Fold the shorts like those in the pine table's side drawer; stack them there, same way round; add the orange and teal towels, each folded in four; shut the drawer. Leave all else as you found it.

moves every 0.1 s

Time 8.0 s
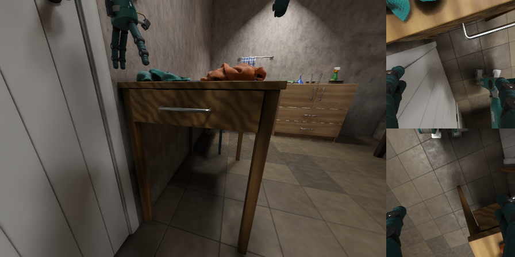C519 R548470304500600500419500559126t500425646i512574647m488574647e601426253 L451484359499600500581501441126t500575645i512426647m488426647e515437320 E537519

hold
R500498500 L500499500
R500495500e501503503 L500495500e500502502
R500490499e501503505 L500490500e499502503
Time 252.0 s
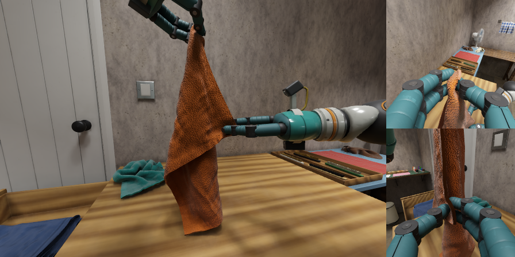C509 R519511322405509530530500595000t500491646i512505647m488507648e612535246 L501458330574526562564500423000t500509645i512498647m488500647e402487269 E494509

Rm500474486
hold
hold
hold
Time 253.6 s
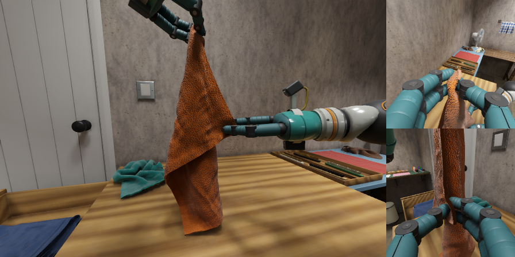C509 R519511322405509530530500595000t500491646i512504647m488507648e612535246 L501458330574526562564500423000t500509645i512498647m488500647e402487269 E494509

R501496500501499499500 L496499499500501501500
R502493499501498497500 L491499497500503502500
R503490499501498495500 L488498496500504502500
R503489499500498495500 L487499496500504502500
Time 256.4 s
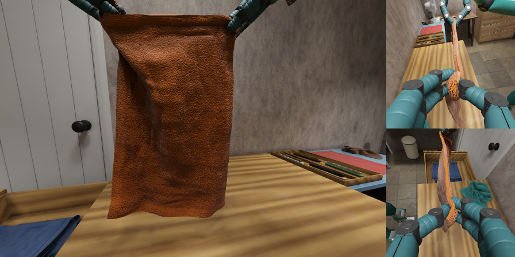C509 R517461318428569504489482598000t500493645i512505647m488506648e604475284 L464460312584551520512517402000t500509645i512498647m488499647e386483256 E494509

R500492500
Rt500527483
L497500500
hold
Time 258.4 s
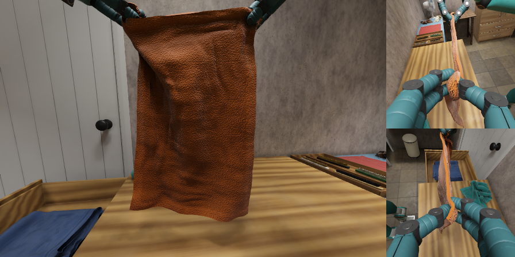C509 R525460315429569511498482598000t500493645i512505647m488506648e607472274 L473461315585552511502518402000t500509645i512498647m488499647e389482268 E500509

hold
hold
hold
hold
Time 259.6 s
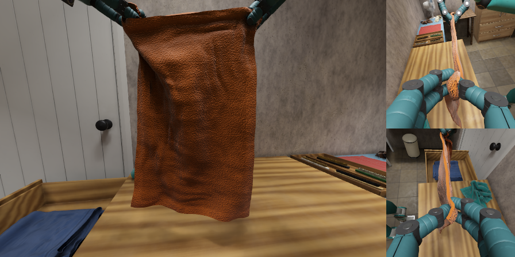C509 R525460315429569511498482598000t500493645i512505647m488506648e607472274 L473461315585552511502518402000t500509645i512498647m488499647e389482268 E500509

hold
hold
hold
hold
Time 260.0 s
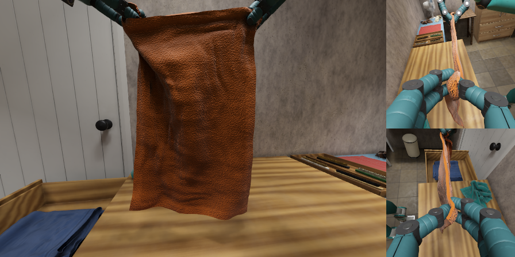C509 R525460315429569511498482598000t500493645i512505647m488506648e607472274 L473461315585552511502518402000t500509645i512498647m488499647e389482268 E500509

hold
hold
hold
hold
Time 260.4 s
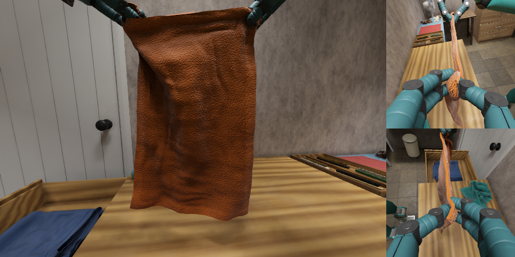C509 R525460315429569511498482598000t500493645i512505647m488506648e607472274 L473461315585552511502518402000t500509645i512498647m488499647e389482268 E500509

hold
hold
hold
R501500501 L499500501
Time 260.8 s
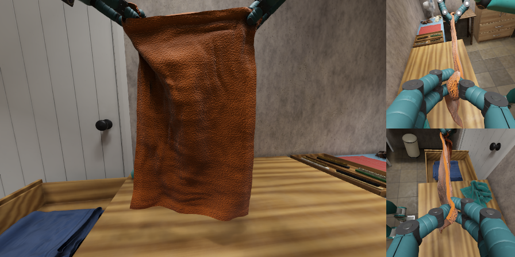C509 R525460315429569511498482598000t500493645i512505647m488506648e607472274 L473461315585552511502518402000t500509645i512498647m488499647e389482268 E500509

R499500501 L501500501
R498500501 L503501500
R498499501 L503501500
L502500500
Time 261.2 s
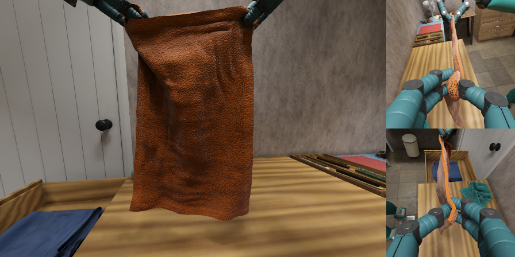C509 R524460316429569511498482598000t500493645i512505647m488506648e606472275 L474461315585552511502517402000t500509645i512498647m488499647e389482268 E500509

R499500500500500500500
hold
hold
hold
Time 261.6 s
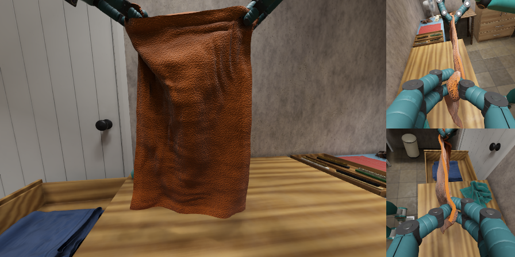C509 R524460316429570511498482598000t500493645i512505647m488506648e606472275 L474461315585552511502517402000t500509645i512498647m488499647e390482268 E500509

hold
B500498501
B499493502
B498489503
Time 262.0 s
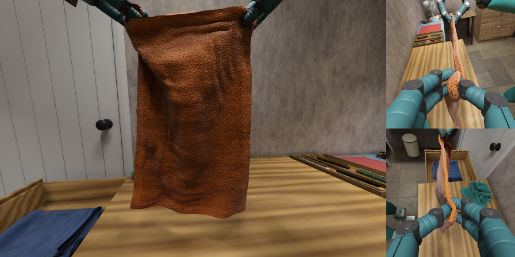C509 R524460316429570511498482598000t500493645i512505647m488506648e606472275 L474461315585552511502517402000t500509645i512498647m488499647e390482268 E500509

B498484504
B498480505
B497477507
B497474508
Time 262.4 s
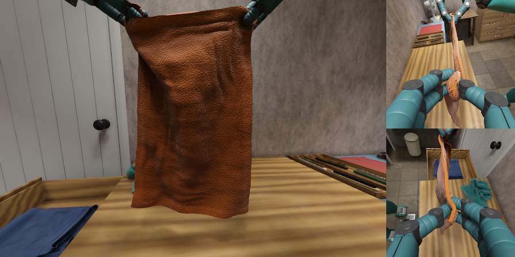C509 R524460316429570511498482598000t500493645i512505647m488506648e605472275 L474461315585552511502517402000t500509645i512498647m488499647e388482269 E500509

B497471509
B496468509
B496465510
B496463510
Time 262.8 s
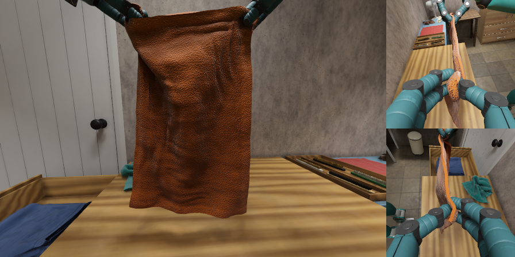C509 R524460316429570511498482598000t500493645i512505647m488506648e605472275 L474461315585552511502517402000t500509645i512498647m488499647e388482269 E500509

B495463511
B495462511
B496462511
B496462511
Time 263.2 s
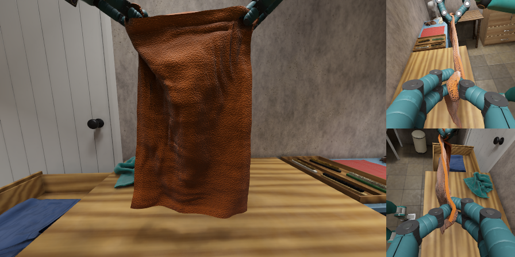C509 R524460316429570511498482598000t500493645i512505647m488506648e604472275 L474461315585552511502518402000t500509645i512498647m488499647e388482269 E500509

B496463511
B495464510
B496466509
B496469509
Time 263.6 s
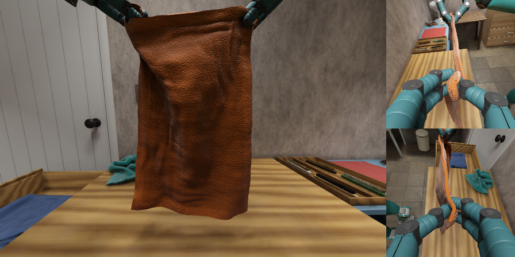C509 R524460316429570511498482598000t500493645i512505647m488506648e605472275 L474461315585552511502518402000t500509645i512498647m488499647e388482269 E500509

B497471509
B497474508
B497478506
B497482505
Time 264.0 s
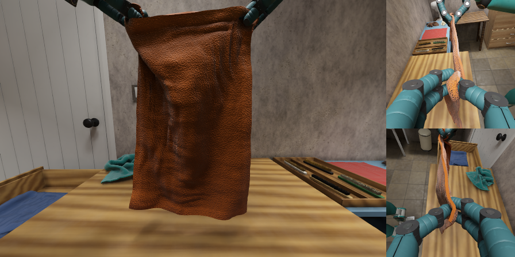C509 R524460316429569511498482598000t500493645i512505647m488506648e605472275 L474461315584552511502517402000t500509645i512498646m488499647e388482269 E500509

B498486504
B499490503
B500494502
hold
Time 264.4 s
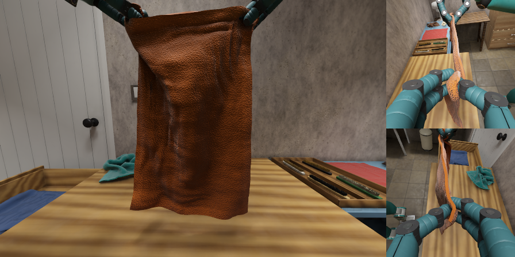C509 R524460316429569511498482598000t500493645i512505647m488506648e606472275 L474461315584552511502517402000t500509645i512498646m488499647e389482268 E500509

hold
hold
hold
hold
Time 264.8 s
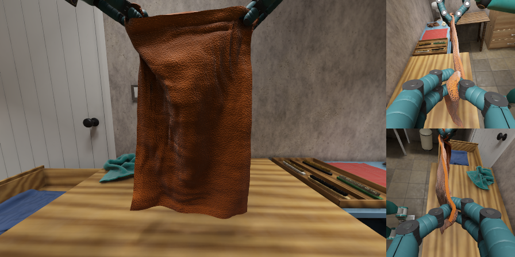C509 R524460316429570511498482598000t500493645i512505647m488506648e606472275 L474461315585552511502518402000t500509645i512498646m488499647e390482268 E500509

hold
R500500500
hold
hold
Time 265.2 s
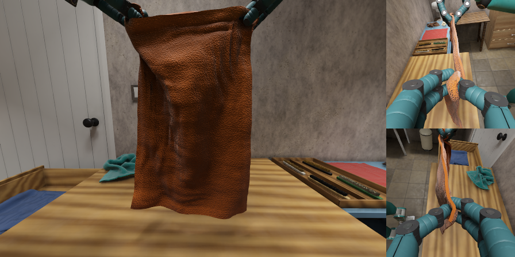C509 R524460316429570511498482598000t500493645i512505647m488506648e606472275 L474461315585552511502517402000t500509645i512498646m488499647e390482268 E500509

hold
hold
hold
hold
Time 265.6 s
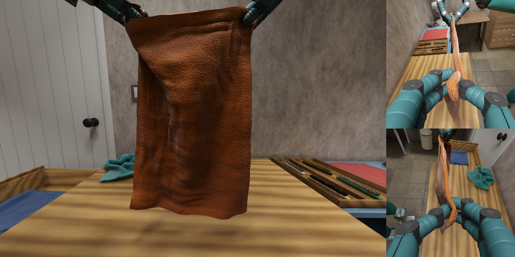C509 R524460316429570511498482598000t500493645i512505647m488506648e606472275 L474461315585552511502517402000t500509645i512498646m488499647e390482268 E500509

hold
hold
hold
hold
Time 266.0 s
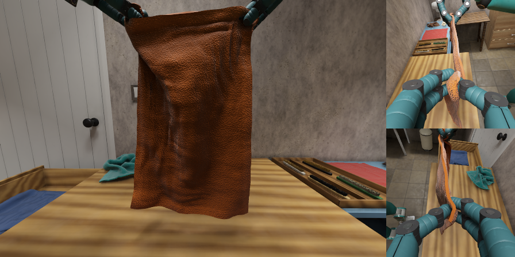C509 R524460316429570511498482598000t500493645i512505647m488506648e606472275 L474461315585552511502517402000t500509645i512498646m488499647e390482268 E500509

hold
hold
hold
hold
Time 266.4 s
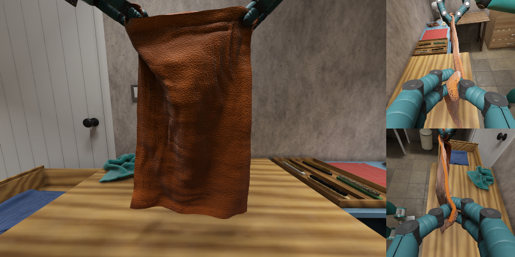C509 R524460316429570511498482598000t500493645i512505647m488506648e606472275 L474461315585552511502517402000t500509645i512498646m488499647e390482268 E500509

hold
R500503496 L500503496
R500507491499500500500 L500508492499500501500
R501510486 L499512487499500502500
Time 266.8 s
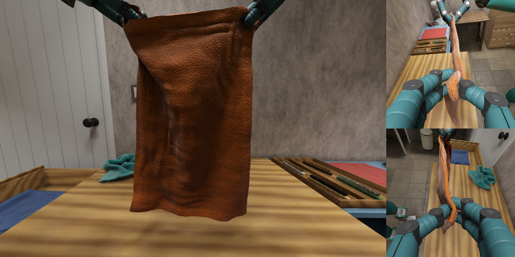C509 R524462313429570511498483599000t500493645i512505647m488506648e607473274 L474463313584553511502517401000t500509645i512498646m488499647e389483267 E500509

R501513484498500500500 L499515484499500503500
R500515483498500500500 L499517484498500503500
R500516486498500500500 L499518486498500502500
R501516493 L499517491499500502500
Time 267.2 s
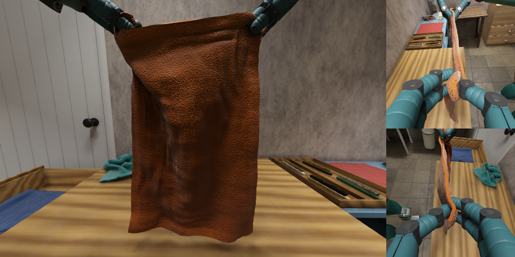C509 R524468307429570509499485599000t500493645i512505647m488506648e611478271 L474470306582556510502515401000t500509645i512498646m488499647e385486264 E500509

R501516500 L499517498
R501518507499500500500 L500519506499500501500
R500519513 L500520511
R500518516 L499519514
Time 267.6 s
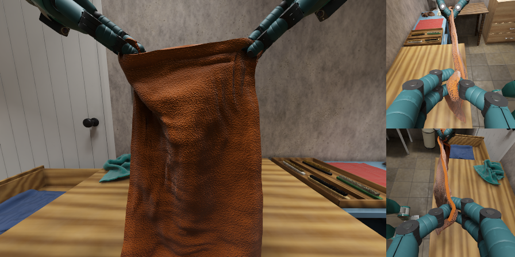C509 R524475310429570509499486599000t500493645i512505647m488506648e612482270 L474477308582557509502514401000t500509645i512498646m488499647e385491262 E500509

R501518516 L499518516
R501517516501500500500 L500518516501500500500
R501517517502500500500 L500517517502500500500
R501517518503500500500 L499517518502500500500
